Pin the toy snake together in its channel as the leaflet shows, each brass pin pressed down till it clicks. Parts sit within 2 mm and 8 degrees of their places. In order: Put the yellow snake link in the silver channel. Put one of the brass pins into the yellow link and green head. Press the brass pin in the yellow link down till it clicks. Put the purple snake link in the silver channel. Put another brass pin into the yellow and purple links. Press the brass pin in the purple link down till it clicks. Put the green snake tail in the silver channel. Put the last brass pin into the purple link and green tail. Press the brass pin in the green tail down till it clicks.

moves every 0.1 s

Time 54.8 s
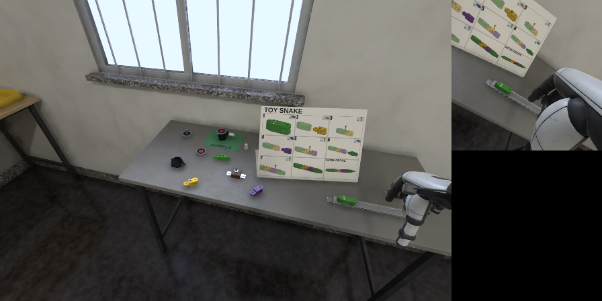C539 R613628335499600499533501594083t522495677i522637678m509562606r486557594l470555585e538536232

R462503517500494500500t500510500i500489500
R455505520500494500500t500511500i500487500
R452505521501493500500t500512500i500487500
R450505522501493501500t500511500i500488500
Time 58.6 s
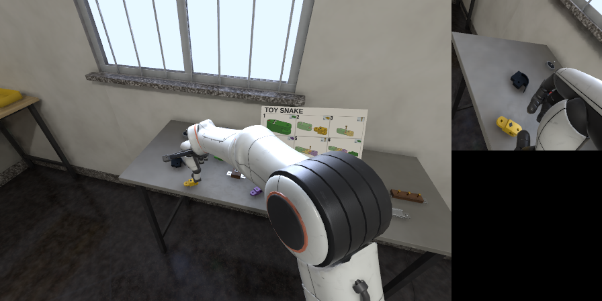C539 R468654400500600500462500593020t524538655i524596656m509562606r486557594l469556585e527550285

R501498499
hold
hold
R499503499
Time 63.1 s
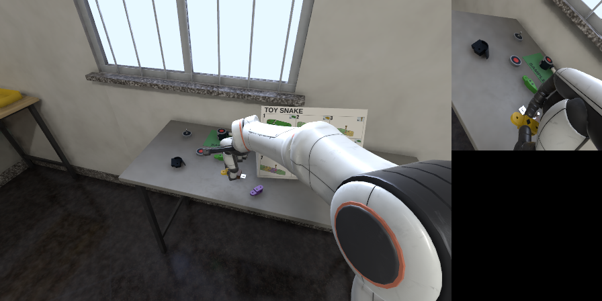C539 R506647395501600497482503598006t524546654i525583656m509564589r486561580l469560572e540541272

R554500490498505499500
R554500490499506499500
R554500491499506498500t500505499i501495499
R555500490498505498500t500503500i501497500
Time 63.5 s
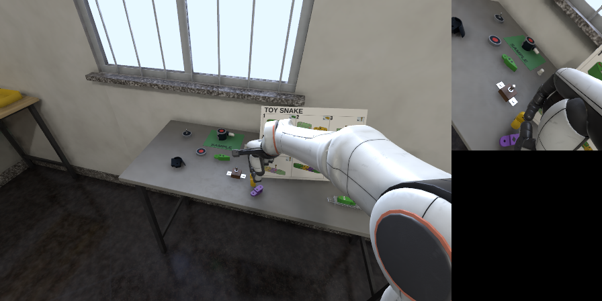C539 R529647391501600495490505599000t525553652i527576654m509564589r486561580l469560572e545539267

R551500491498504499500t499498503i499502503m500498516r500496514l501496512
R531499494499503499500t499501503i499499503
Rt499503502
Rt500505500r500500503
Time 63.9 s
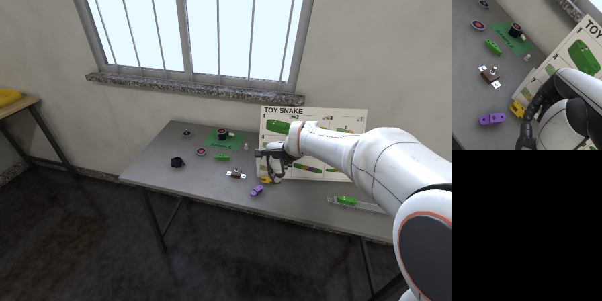C539 R543647388501600494494506600000t524555655i526575657m509562604r486557593l470555584e548538265

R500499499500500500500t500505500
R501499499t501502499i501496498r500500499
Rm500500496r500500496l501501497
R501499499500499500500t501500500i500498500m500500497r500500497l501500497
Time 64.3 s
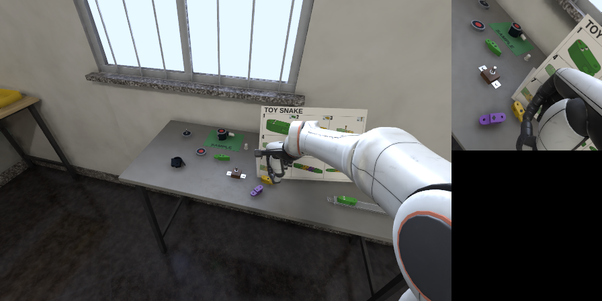C539 R543647388501600494494506600000t525557655i527574657m509562604r486557592l470556584e548538265

R501500501501497499500t500490510i498507507m500500499r500500499l500500499
R501501503501493498500t498474519i496528519m499500503r500500502l500499502
R501502504501489497500t497466519i496535518r500500503
R501502505501487497500t499475510i498524509m500500503l500500502
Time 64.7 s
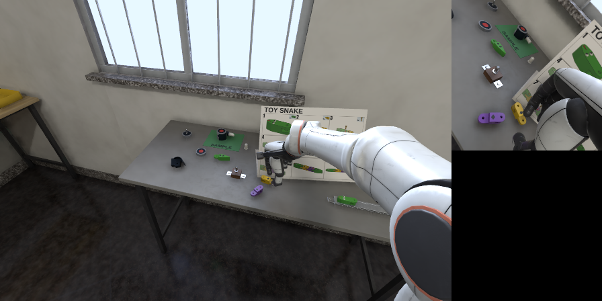C539 R543648390504600495484506599029t523531674i523601676m509562604r486557593l470555584e548539267

R502502506502485496500t499489503i499512503m500500501
R502503507503483496500t499497500i499505501
R502504507503483497500
R502503507503483497500
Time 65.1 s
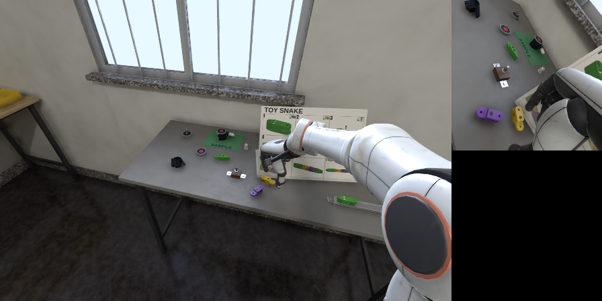C539 R544650394511599500461504592046t522520676i521613678m509562605r486557594l469555585e549540271

R502503506503483497500
R503504505503483497500
R503503505504483497500
R503504505504483497500
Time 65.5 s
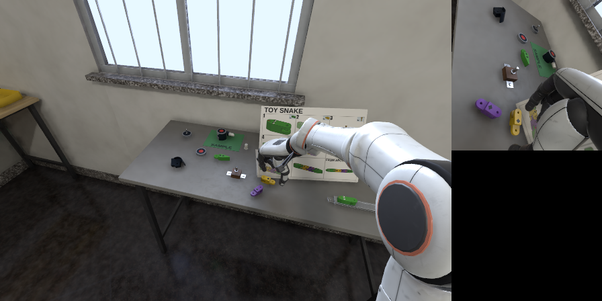C539 R545652397515598508438503579046t521520676i521613678m509562605r486557594l469555585e551542275

R503504506504483498500
R503505505504482498500
R503506504504482498500
R503506503504483498500
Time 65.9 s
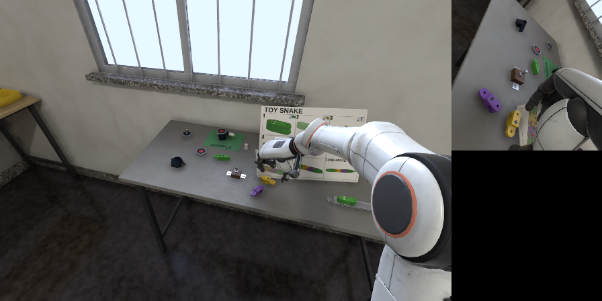C539 R546654400515597518420502559046t521520676i521613678m509562605r486557594l469555585e553544280

R502507503504485499500
R502506502504487500500
R502504501503490500500
R502502500501494500500
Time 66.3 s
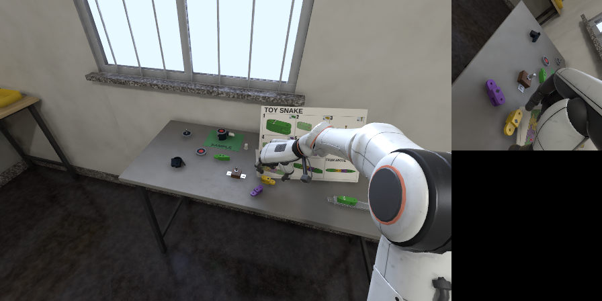C539 R546657402512596527409500542046t521520676i521613678m509562605r486557594l469555585e555547284

hold
R500499499500500500500
hold
hold
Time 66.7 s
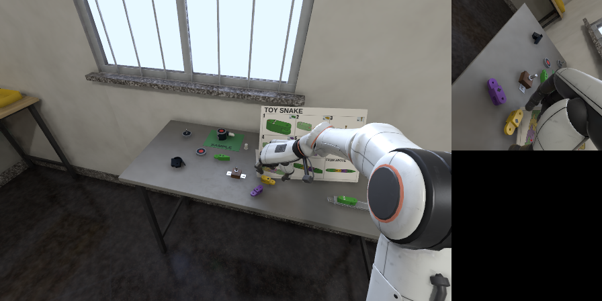C539 R546657402512596527409500541046t521520676i521613678m509562605r486557594l469555585e555547285

hold
hold
R500499499
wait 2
R496503500
R493508502
R492514502500499500500
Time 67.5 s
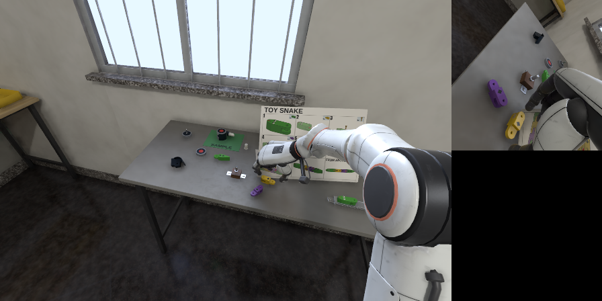C539 R544660403512596527409500540046t521520676i521613678m509562605r486557594l469555585e555548286

R494516502
R497514501
R499510499
R500504499
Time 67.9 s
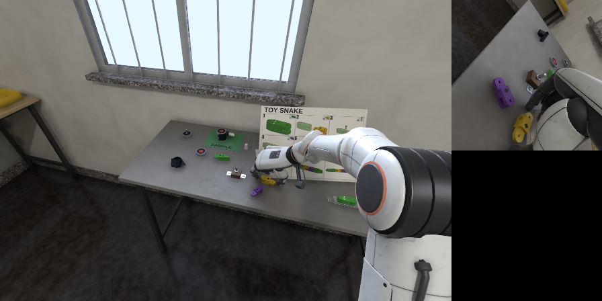C539 R543666403512596527408500540046t521520676i521613678m509562605r486557594l469555585e555550289

hold
hold
Rt500501499i500497495
Rt500504494i500496494
Rt500504500i500496501m500500499r500500499l501500499
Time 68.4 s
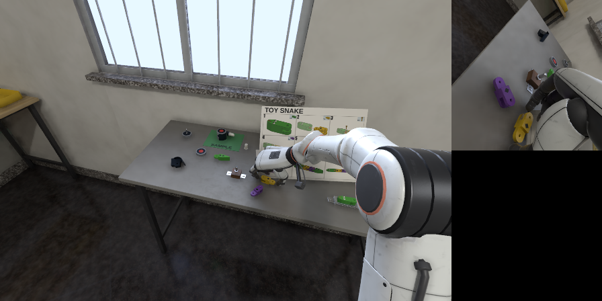C539 R543666403512596527408500540042t521522674i521610674m509562605r486557594l469555585e555550289

Rt501506501i501494502m500500496r500500496l501500496
Rt501508501i501492501m500500495r500500496
Rm500500495r500500496l501501496
Rm500500496r500500496l501501496
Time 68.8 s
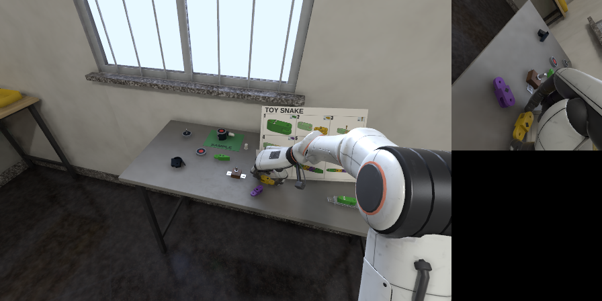C539 R543666403512596527408500540034t522528675i522605676m509562601r486557590l470556581e555550289

Rm500500496r500501496
Rm500500496r500501496l500501497
Rm500500496r500501496l500501497
Rm501500496r499501496l500501497
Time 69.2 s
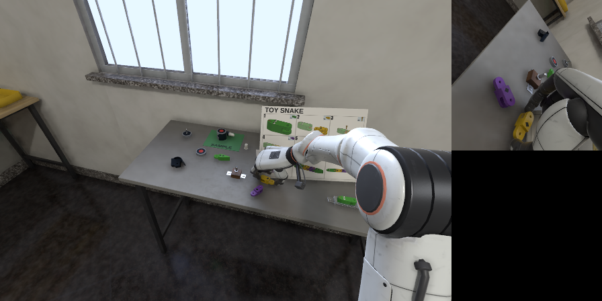C539 R543666403512596527408500540034t522528675i522605676m509562595r486558584l470557576e555550289

Rm501500496r499501497l500501497
Rm500501496r499501497
Rr500502498l500501498
R501494498500501500500m500502498
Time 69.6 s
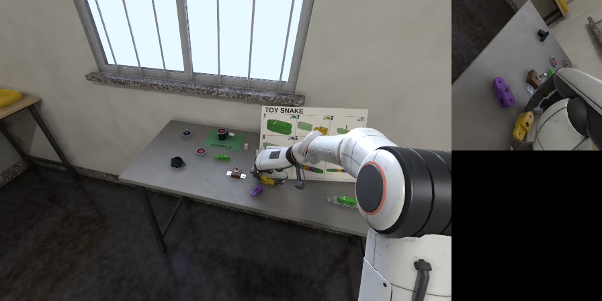C539 R543666403512596527408500540034t522528675i522605676m509563590r486559580l469559573e555550289

R501488497500503500500r500502499
R501487495500508500500t499503499
R502491493500513500500
R504493491500516500500
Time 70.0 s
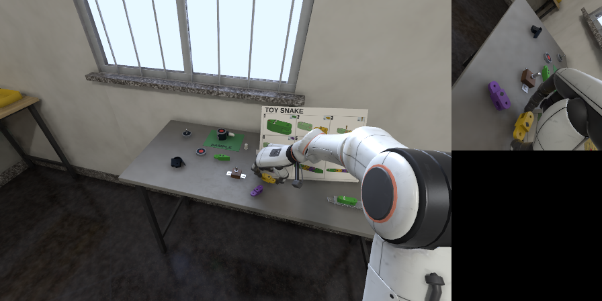C539 R544662402515596525414500550035t522528674i522605676m509564589r486561579l469559572e553547284

R506494489501517500500t500503500
R507496488501518499500
R508497487500518499500
R508498488500518500500
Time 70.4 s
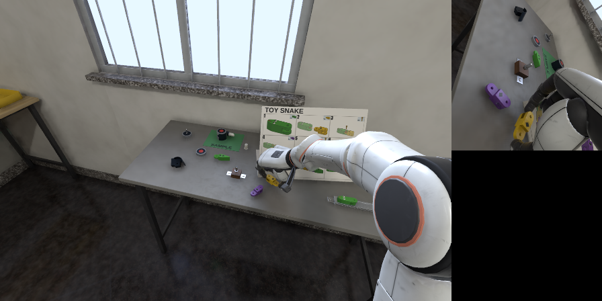C539 R547660397521596520430500571035t522528675i522605676m509564589r486561579l469559572e551542276

R508498488500518500500
R507499490500517499500
R506498492500515499500
R505499493500513499500
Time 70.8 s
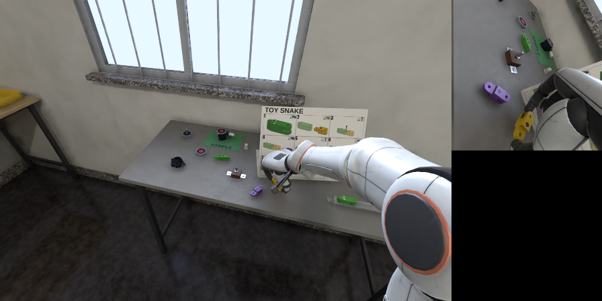C539 R550660393525596514451500587035t522528675i522605676m509564589r486561579l469559572e549540271

R505499494501511499500
R505499495500509499500
R505498495500509499500
R505500495500510500500
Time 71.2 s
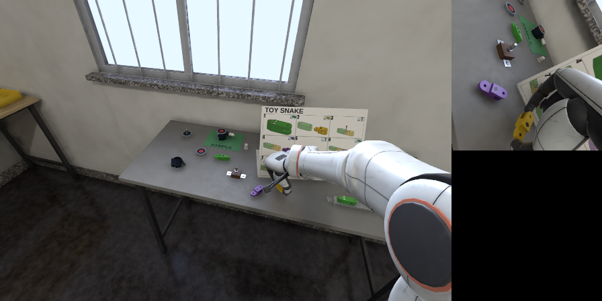C539 R552660390528595510465500594035t522528675i522605676m509564589r486561579l469559572e548539268

R505500495500510500500
R505499496500510500500
R505498496500511500500
R507499495500513500500
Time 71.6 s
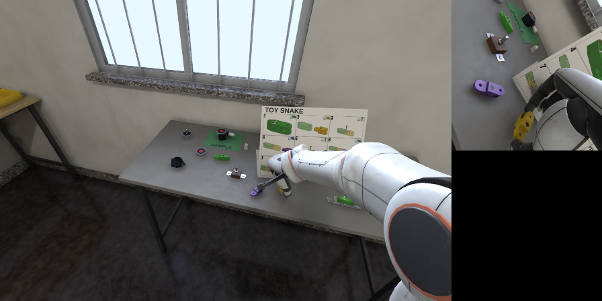C539 R554660389529596506480500598035t522528675i522605676m509564589r486561579l469559572e548539267

R508499495500515499500
R508499496500517499500
R509499496500518499500t501503500
R510499496500519499500
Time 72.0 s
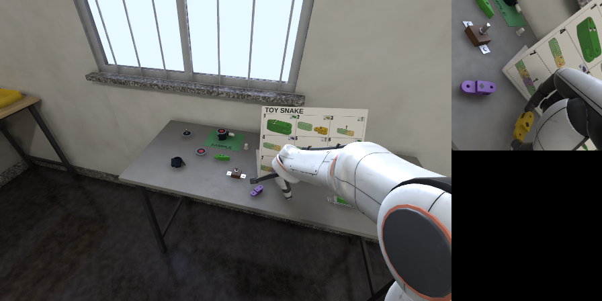C539 R558660386529596498505500600035t522528675i522605676m509564589r486561579l469559572e546539268

R509500496500519499500
R509501495500518500500t500503499
R509501495500518500500
R509502496500518499500
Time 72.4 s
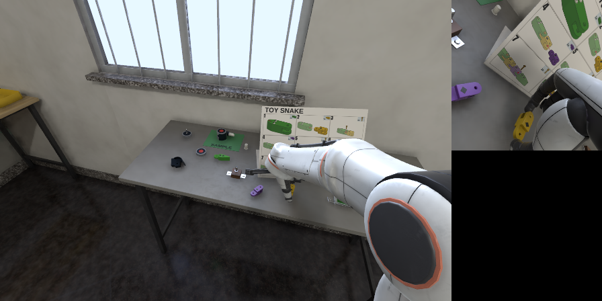C539 R562661385527596491533500595035t522528674i522605676m509564589r486561579l469559572e545540271

R508504496499518499500
R507505496499515499500
R505505496500512500500
R503507497500508500500
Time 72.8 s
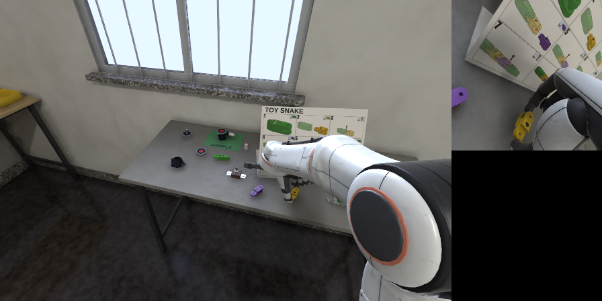C539 R565663383525596485554500584035t522528674i522605676m509564589r486561579l469559572e544542276

R502510498
R501508498
hold
hold
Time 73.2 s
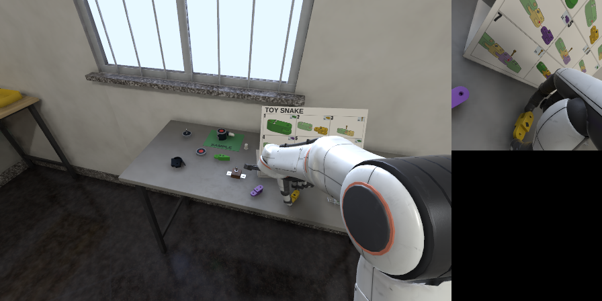C539 R565666382525596484556500583035t522528674i522605676m509564589r486561579l469559572e544543278

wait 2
Rt500501500i500499500
Rt500499500i500500501
Ri500501502
Rt500498501i500502502
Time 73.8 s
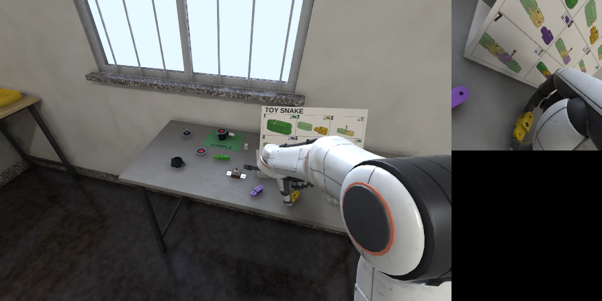C539 R565666382525595484556500583037t522527674i522607677m509564589r486561579l469559572e544543278

Rt500498500
Rt500497500i500503500m500499504r500499502l500499502
Rt499495501i500505500m500499508r500495505l501496504
Rt499495502i500505500m500499508r500498508l501497507
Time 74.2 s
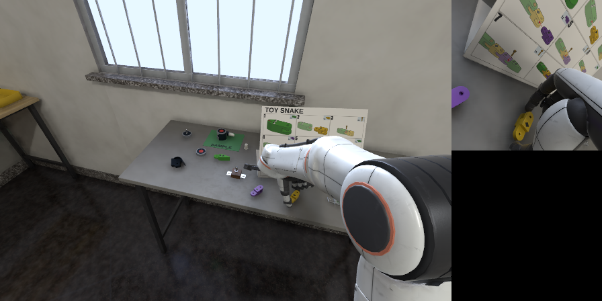C539 R565666382525595484556500583044t522522675i522611678m509563595r486557583l469556575e544543278

Rt500495501i500504500m499500509r500499506l501499504
Rt500497501m499499507r500500503l501500503
Ri500502500m500499506r500500503l500500502
R501498499r500500503l500500502
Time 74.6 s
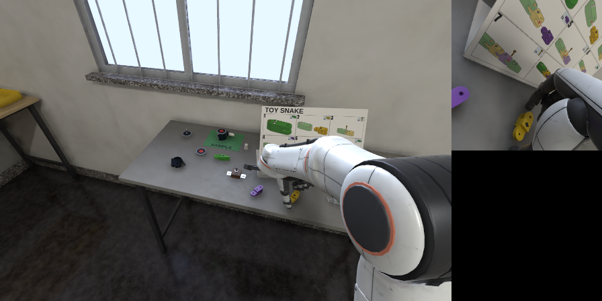C539 R565666382525595484556500583049t522518677i522615678m509562604r486557589l469556580e544543278

R501492499r500500503l500500502
R501485499500499500500t500502499i500498499m500500501r500500504l501500504
R501484499501495500500t501507493i500492489
R501488498501491501500t501511483i501488479
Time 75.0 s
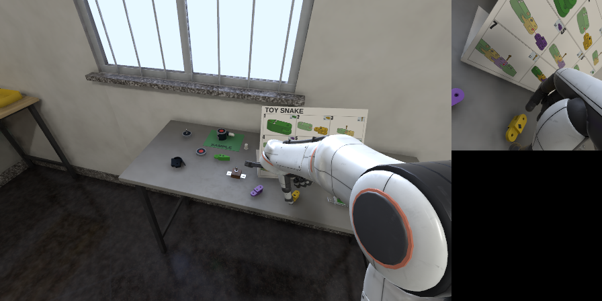C539 R565661383525596486551499586039t522524672i522607670m509562605r486557593l470556584e544542275

R502492497501487503500t501508484i502489482
R502494498502484504500t500502492i502492491
R502496497502483504500t501505493i501497498
R502496497501483504500t501506495i499504503
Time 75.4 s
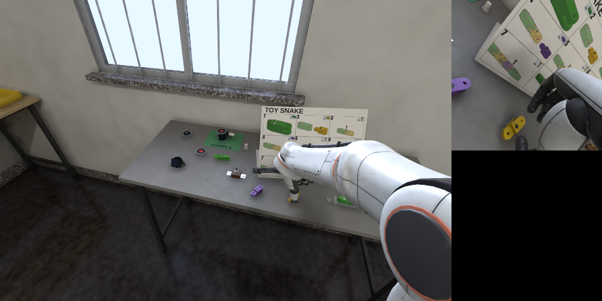C539 R566659382523597493529500596026t524532657i524598657m509562605r486557594l470556584e547539267

R502496497501482504500t501508495i499503502m500500499r500500499l500500499
R503496498501483504500t499498499i500497499m500500501r499500500l500500501
R503497498501486504500t500501500i501497497m500500501l500500501
R503497498501488503500r500500501
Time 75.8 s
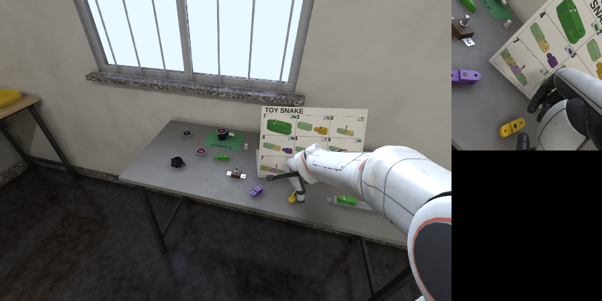C539 R566658382520598499506500600023t523535655i524598656m509562606r485557594l470556585e549538263

R502498498500490503500i500498500
R502498499500491503500t500503499i500496499m500500498r500500498l501500498
R502498499500491503500t500500499i500499500m500500499r500500499l501500500
R503498498500491502500t500503499i500498499m500500499r500500499l500500499
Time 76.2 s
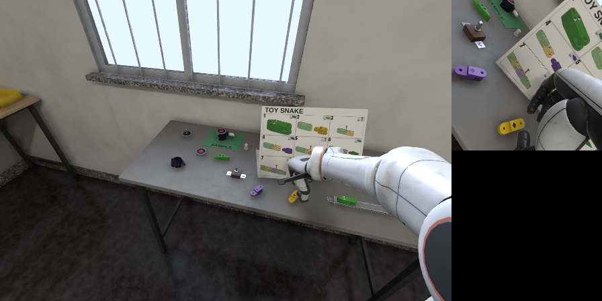C539 R567657382516599501491500600020t524537654i524595656m509562605r486557593l470556584e550538262

R502498499500491502500t500500501i500501501m500500501r500500501l500500501
R502499499499489503500
R502500498499487503500
R503500498499486504500t500499500
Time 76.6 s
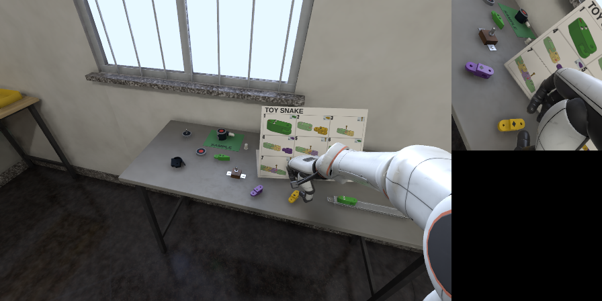C539 R567657382513599503476501597020t524538655i524596657m509562605r486557594l470556585e552538263

R503501499499485504500
R503502500499483504500
R502503499498482504500
R503503499498483504500
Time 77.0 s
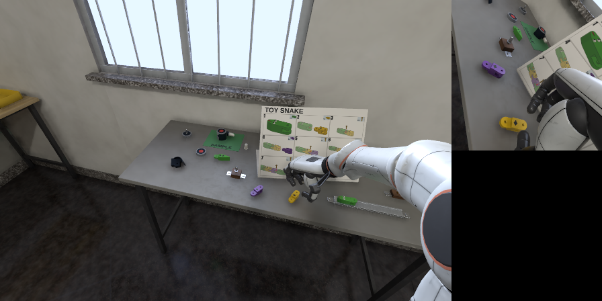C539 R568658382507600503450500587020t524537655i524596657m509562605r486557594l470556585e556540268

R503504498498483504500
R503504498498483504500
R502504499497484503500
R501503499497487502500
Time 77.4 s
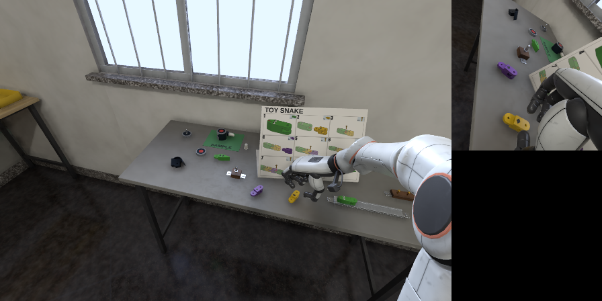C539 R568660382502600502430500572020t524537655i524596657m509562605r486557594l470556585e561543276

R501503499498490502500
R501501499498494501500
hold
hold
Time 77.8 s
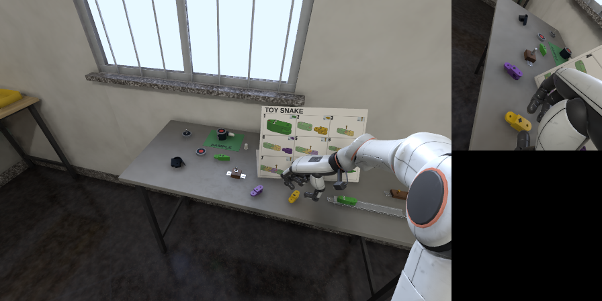C539 R568661382500600500425500566020t524537655i524596657m509562605r486557594l470556585e563545280

R498504500
R495509502500501501500
R493514503
R493516503501502500500
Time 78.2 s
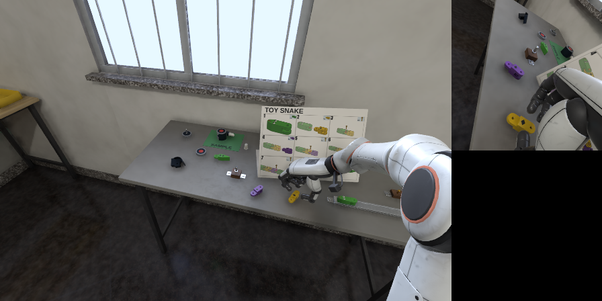C539 R566665383500600499426500567020t524537655i524596657m509562605r486557594l470556585e563547282

R496514501
R499509500
R500505499
hold
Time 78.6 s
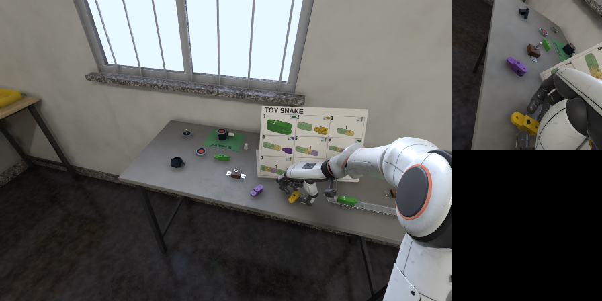C539 R565669383500600500427500568020t524537655i524596657m509562605r486557594l470556585e563548284

R500499499500500500500
Rt500503500i500497500
Rt501505500i501495500
Ri501495500
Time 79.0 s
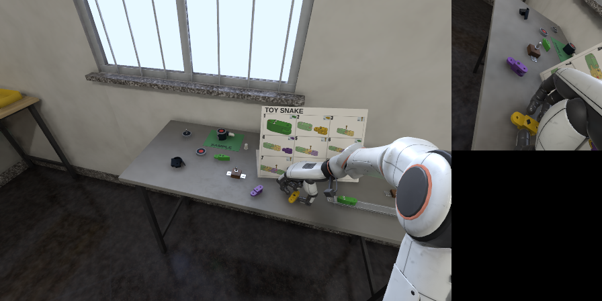C539 R565669383500600500427500568015t524541655i525592657m509562605r486557594l470556585e563548284

Ri500495500
Rt500502500i500495500
Ri500495500
Rt500503500i501495500
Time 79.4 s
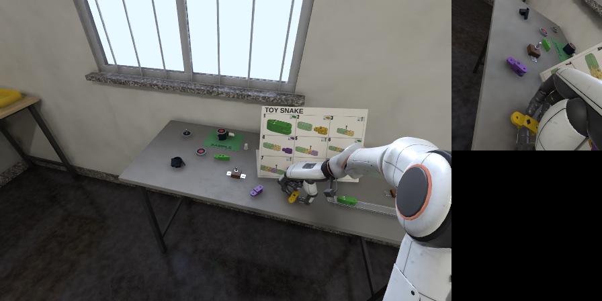C539 R565669383500600500427500568009t525544655i525587657m509562605r486557594l470556585e563548284

Rt500503500i501494500
Rt500504500i501494500
Rt500500499i500498499
Rt500503498i500497497m500500497r500500497l500500498
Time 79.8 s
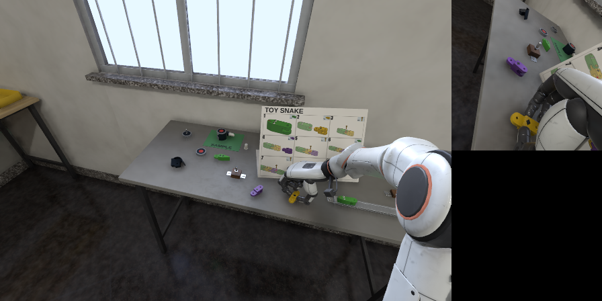C539 R565669383500600500427500568007t524544655i526583657m509562605r486557594l470556585e563548284

Rt501506497i501494496m500499495r500500496l501500496
Rt501507497r500500496l501501496
Rt501508497i501493497m500500495r500500496l501501496
Rt501508498m500500495r500500496l501501496
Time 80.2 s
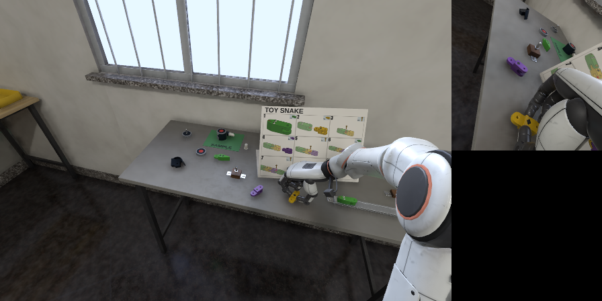C539 R565669383500600500427500568005t525546654i525583656m509561598r486557588l470557579e563548284

Rm500500496r500501496
Rm500500496r500501496l500501497
R500498499m500500496r500501496l500501497
R501491499m500500496r500501496l500501497
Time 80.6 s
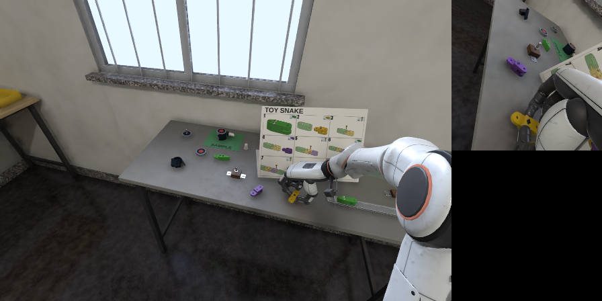C539 R565669383500600500426500568005t525546654i525583657m509561593r486558583l470558575e563548283

R502482499500501500500m500501497l500501497
R505470499500506500500m500502498r499502498
R510463498499511499500
R519463496499515498500m500502498r499502498
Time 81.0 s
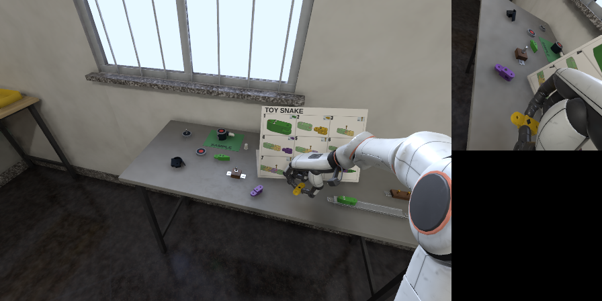C539 R569656383501600499435501576006t525546654i525583657m509563590r486560580l469559573e561544277

R527469495498517498500
R535478494498518499500
R541487494498518498500
R546494493498518498500
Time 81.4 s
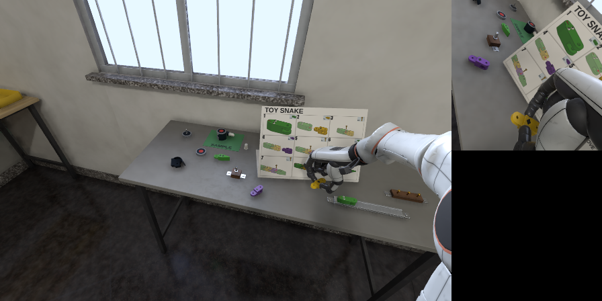C539 R585648381502600496458505591006t525546654i525583657m509564589r485561580l469559572e561541270

R548497493498518498500
R551499492498518498500
R551499492498518498500
R550501492497518498500
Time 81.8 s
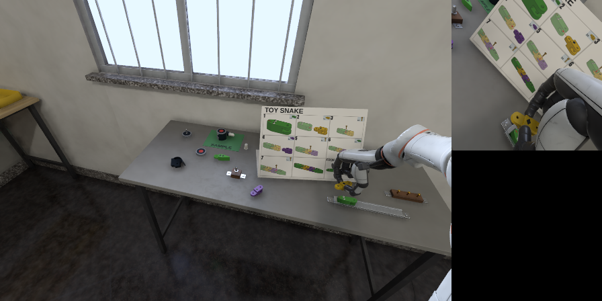C539 R607648377501600492484508598006t525546654i525583657m509564589r485561580l469559572e564541269

R550504493497518498500
R547509494497518498500
R542514494498518498500
R535522495498516498500
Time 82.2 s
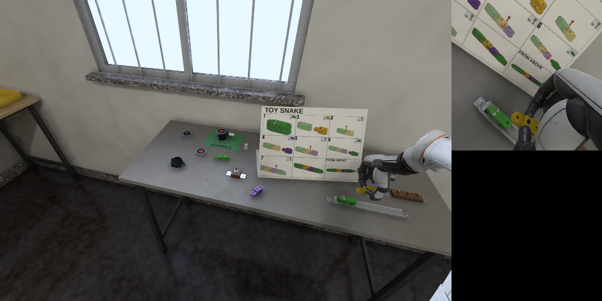C539 R626652375499599488512512598006t525546654i525583657m509564589r485561580l469559572e570544272

R528528496498515498500
R518525497498511498500
R512518497499507498500
R506509498500503499500
